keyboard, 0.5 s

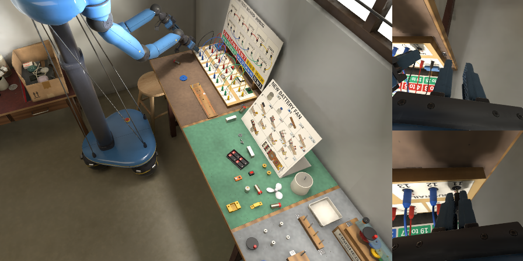R 7 1280 1678, 52 77 38, -60 0 80, 10. L -113 1218 1786, 64 77 7, -10 0 99, 21. Base. Camera 1339, 0 80 61, 100 0 0

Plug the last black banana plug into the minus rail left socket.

R> a1 f9 s1 x10
